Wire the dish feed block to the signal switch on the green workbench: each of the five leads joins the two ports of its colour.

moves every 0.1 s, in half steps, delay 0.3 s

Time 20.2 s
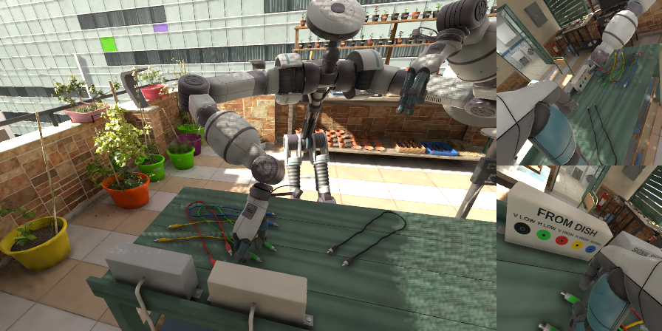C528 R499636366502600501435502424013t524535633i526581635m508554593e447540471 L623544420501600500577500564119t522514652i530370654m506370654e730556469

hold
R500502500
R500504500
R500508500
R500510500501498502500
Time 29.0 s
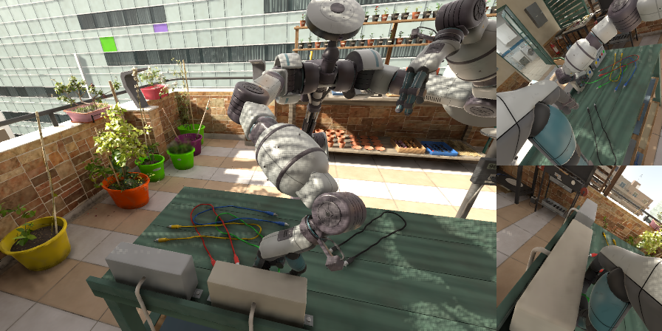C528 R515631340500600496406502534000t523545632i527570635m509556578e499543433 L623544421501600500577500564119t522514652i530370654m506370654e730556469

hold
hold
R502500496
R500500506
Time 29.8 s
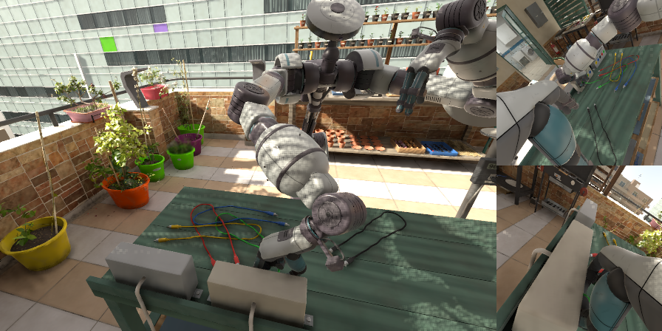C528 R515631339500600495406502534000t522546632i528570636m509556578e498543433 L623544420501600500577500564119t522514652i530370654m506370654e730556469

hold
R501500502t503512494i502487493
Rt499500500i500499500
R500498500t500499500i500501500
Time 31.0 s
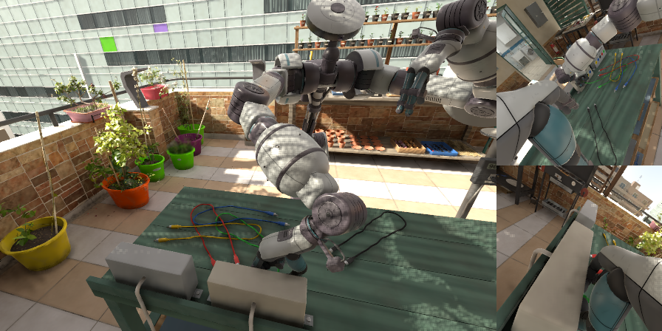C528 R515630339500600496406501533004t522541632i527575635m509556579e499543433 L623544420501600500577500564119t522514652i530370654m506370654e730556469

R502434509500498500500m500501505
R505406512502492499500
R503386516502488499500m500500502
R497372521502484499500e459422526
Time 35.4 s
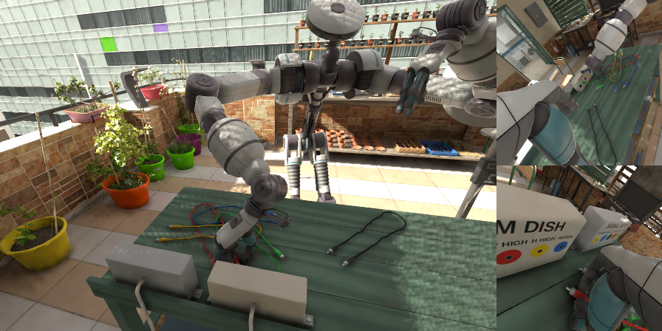C528 R487641363501600499404500471002t524541633i527573635m509554593e457538460 L623544420501600500577500564119t522514652i530370654m506370654e730556469

Rt502517491i503485491m500499496
Rt504525485i505478485
Ri505479486m500500496
Rt504523488i505477486m500500496
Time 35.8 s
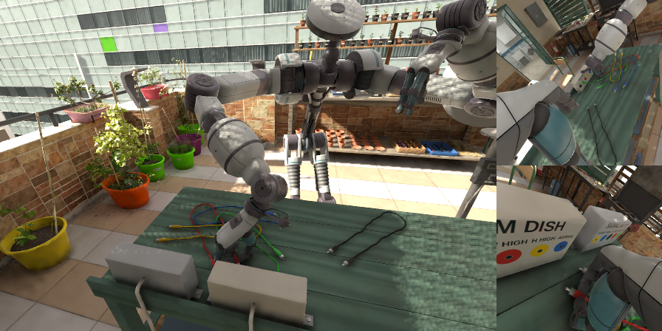C528 R487642363501600499404500471000t524544632i527570634m509554591e457538460 L623544420501600500577500564119t522514652i530370654m506370654e730556469

Rm500500496
Rm500500496
R500500500i505477485m500500496
R500498500
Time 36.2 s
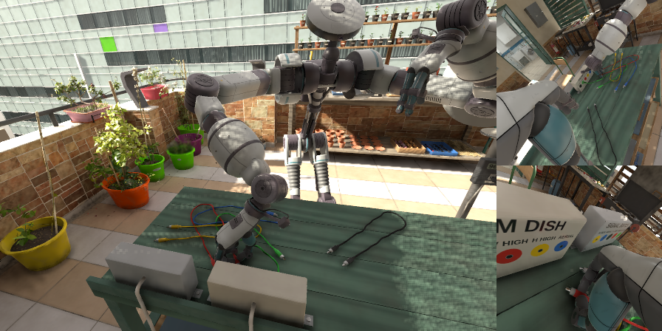C528 R487642363501600499404500471000t524545632i527570635m509554586e457538460 L623544420501600500577500564119t522514652i530370654m506370654e730556469

R502490499m500500497
R502480499
R503458500500504500500i505477484m500501498e497476505
R507438502500508497500
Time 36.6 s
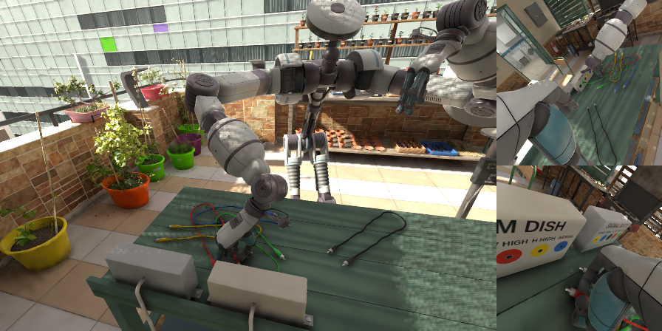C528 R487641363501600499404500471000t524545632i527570635m509554582e457538460 L623544420501600500577500564119t522514652i530370654m506370654e730556469

R518412503500520497500m500502498
R534402508500534494500
R560412511501546492500
R584438517502550490500e541478464
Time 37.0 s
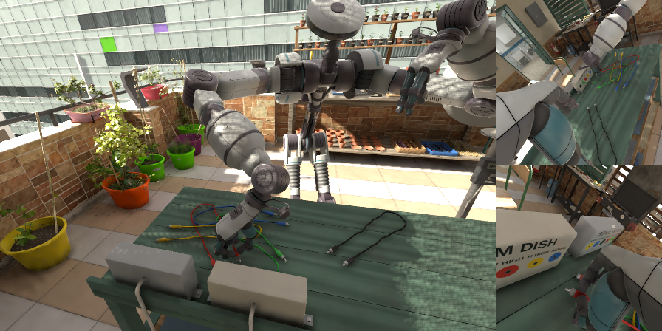C528 R488632363502600499403502475000t523545632i527570635m509555580e456534461 L623544420501600500577500564119t522514652i530370654m506370654e730556469

R599478519501552492500e551490455
R604508515499550493500
R585540505499542493500
R557556492500532494500
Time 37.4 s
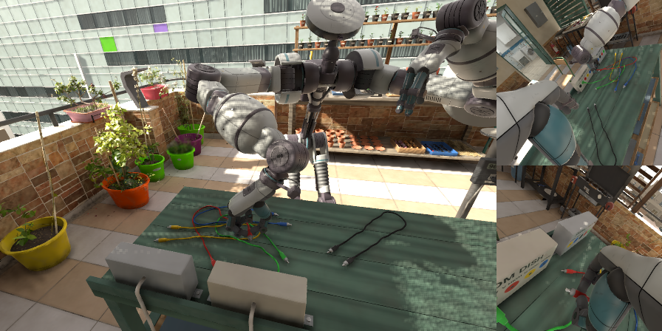C528 R503616367508600496401509510000t523545632i527570635m509556578e462529455 L623544420501600500577499564119t522514652i530370654m506370654e730556469

R529552488499520496500
R514538488500510497500
hold
R502506499
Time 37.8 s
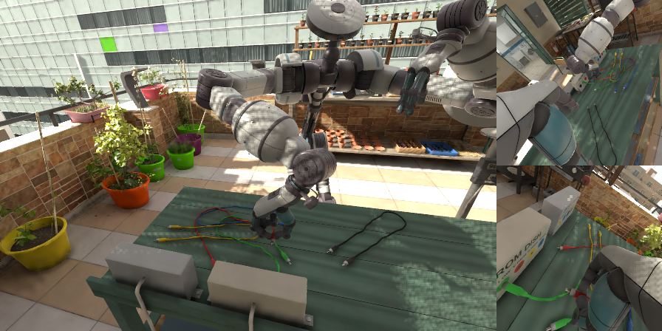C528 R516625366511599493406512533000t523546632i527570635m509556578e472534448 L623544420501600500577500564119t522514652i530370654m506370654e730556469

hold
hold
hold
R488502486
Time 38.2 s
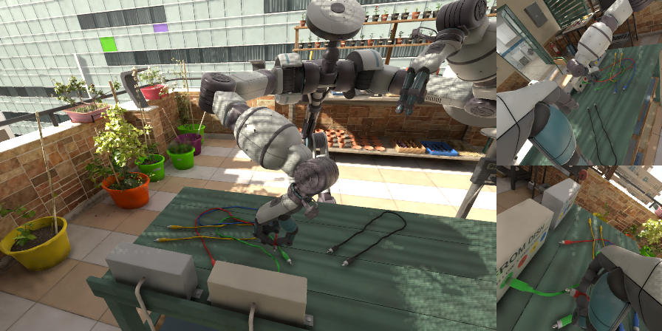C528 R517627365511599493407513534000t523546632i527570635m509556578e473536447 L623544420501600500577500564119t522514652i530370654m506370654e730556469

R475506469
R460512442
R452516425499500498500
R460514424
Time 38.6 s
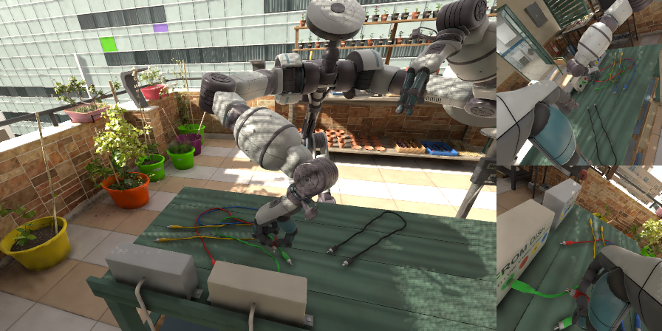C528 R514628363511599493407513534000t523546632i527570635m509556578e473536446 L623544420501600500577500564119t522514652i530370654m506370654e730556469

R474508437
R490504458
R496500480498500501500t505522488i505477483
R499500493
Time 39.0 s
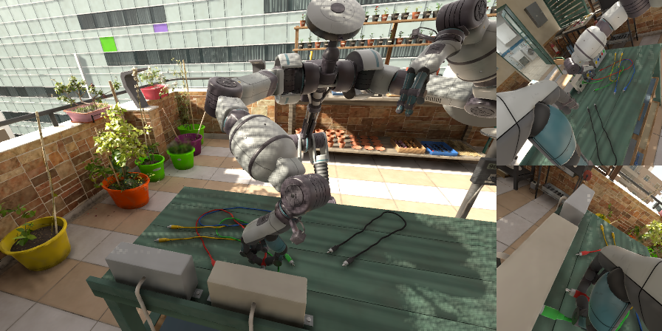C528 R507631348513599494407514534000t523546632i527570635m509556578e480540442 L623544420501600500577499564119t522514652i530370654m506370654e730556469

R499500498
hold
hold
hold
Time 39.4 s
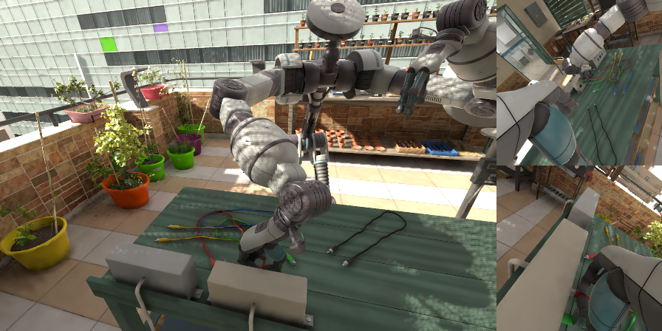C528 R506631346512599493407514534000t523546632i528570635m509556578e482541441 L623544420501600500577500564119t522514652i530370654m506370654e730556469

R500498494
R501498489
R498500486
R498502486t506522489
R498500483
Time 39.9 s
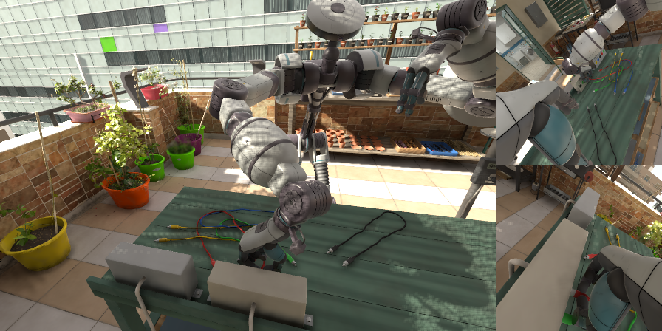C528 R506631345512599493407514534000t523546632i528570635m509556578e482541440 L623544420501600500577500564119t522514652i530370654m506370654e730556469

R499498477
R500500473
R502500472
Rt505522487i505477485
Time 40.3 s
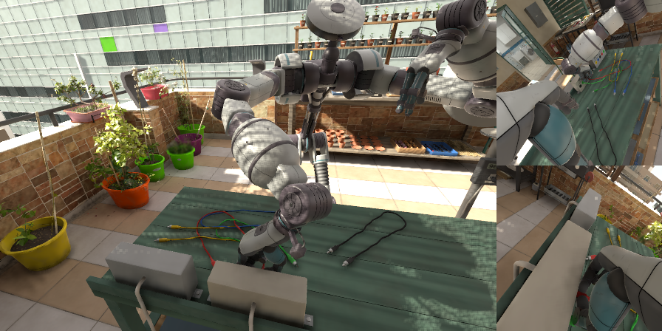C528 R506631343512599493407514534000t523546632i527570635m509556578e485542439 L623544421501600500577500564119t522514652i530370654m506370654e730556469

hold
R501500483
R501500483
hold
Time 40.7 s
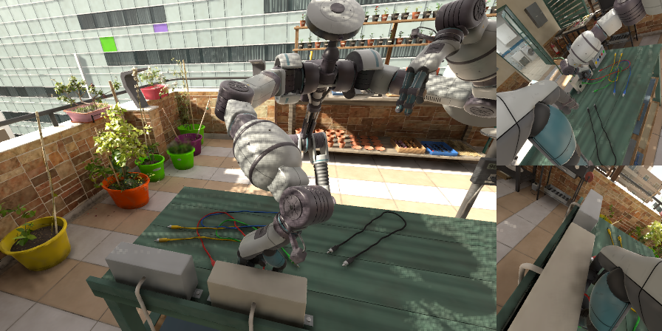C528 R506631341512599493407514535000t521547632i527571636m509556578e487542438 L623544421501600500577500564119t522514652i530370654m506370654e730556469

R502500490
R500500503
R500500506e491488505
R501500504
hold
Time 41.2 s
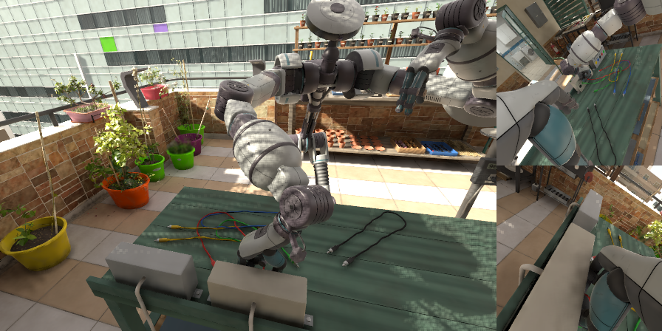C528 R506631341512599492407514535000t521547632i527571636m509556578e487542438 L623544421501600500577500564119t522514652i530370654m506370654e730556469

hold
R501500502t503512494i503487493
R500498500t499500500i500499500
Rt500499500i499500500
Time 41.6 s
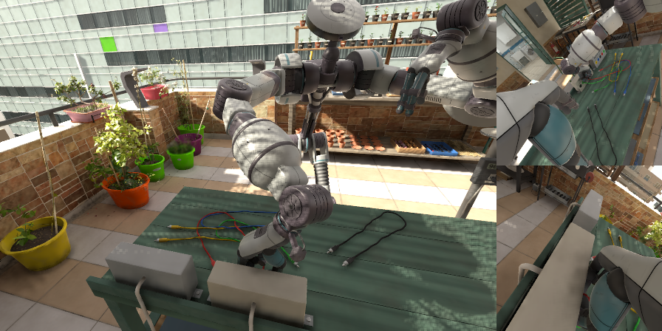C528 R506631341512599493407514534000t522546632i527571636m509556578e486541438 L623544420501600500577500564119t522514652i530370654m506370654e730556469

R500498497i499501500
Rt500500499
R500498497t500500499i500501499
R499496498t500495500i499505499m500500501
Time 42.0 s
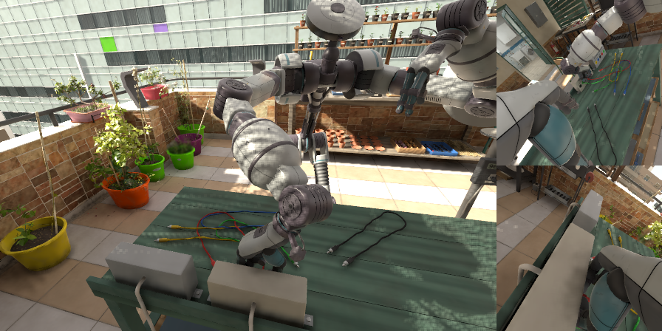C528 R505630341512599493407514534000t521544633i527572636m509556578e486541439 L623544420501600500577500564119t522514652i530370654m506370654e730556469

R500492500t502491501i499508499m500499506
R501486502t502493501m500500507
R501476504t502497501i500502500m500500507
R501454510500502500500m500500507
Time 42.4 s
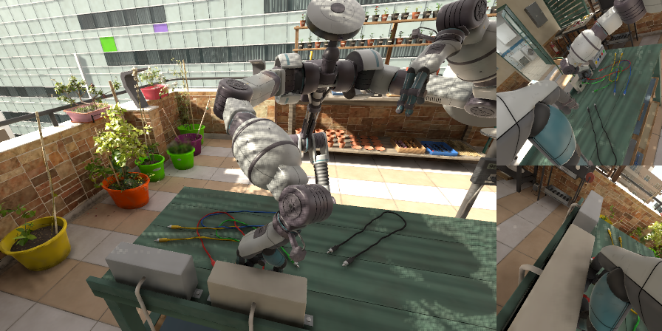C528 R505630341512599493407514534003t521542632i526576635m509556579e486541438 L623544420501600500577500564119t522514652i530370654m506370654e730556469

R496434520500506500500m500499506
R478414533501514502500m500499505
R456408547503524503500
R428418555504534502500m500500502
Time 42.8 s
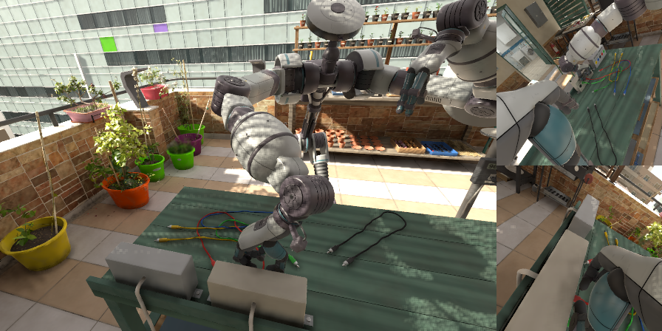C528 R505621343512599492408514536010t524537634i526579635m509555590e483536440 L623544420500600500577500564119t522514652i530370654m506370654e730556469

R410440561505542503500
R396462560507546502500e448486538
R391478558505548503500e455474537
R387490559507550502500e460480533
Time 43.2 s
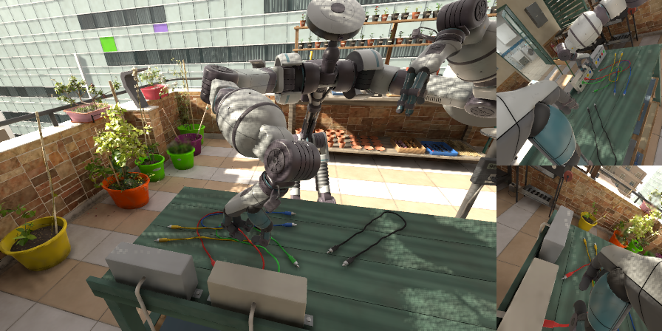C528 R493605354508599492417512555009t524537634i526579635m509555593e472529448 L623544420500600500577500564119t522514652i530370654m506370654e730556469

R387498559508550503500e461496534
R386506558507550502500
R387516557507550502500
R387530554507548502500
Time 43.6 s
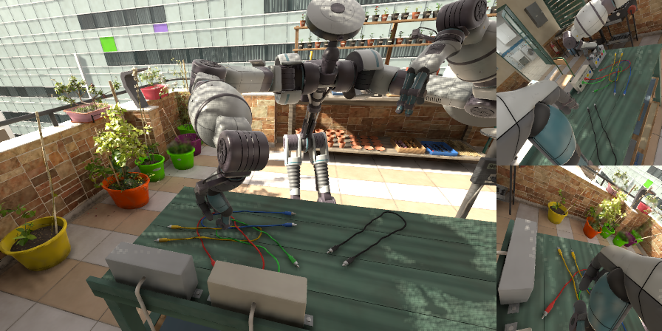C528 R470602365504600493440508580010t524537634i526579635m509555593e463526455 L623544420500600500577500564119t522514652i530370654m506370654e730556469

R392540553507546502500
R403558548507540502500
R416570544504534502500
R440576534503526500500
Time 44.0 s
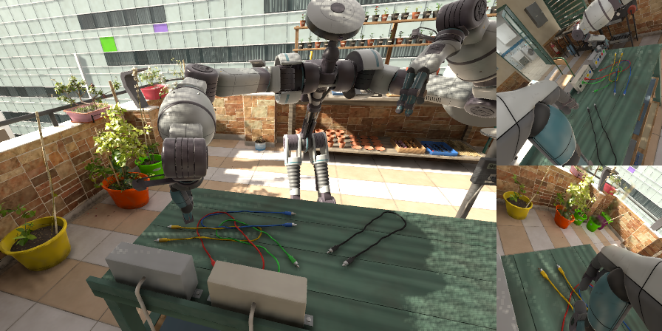C528 R450606375502600496466505594010t524537634i526579635m509555593e457529460 L623544420501600500577500564119t522514652i530370654m506370654e730556469

R459568523501520502500
R481552512
R491532505e503508497
R497514503
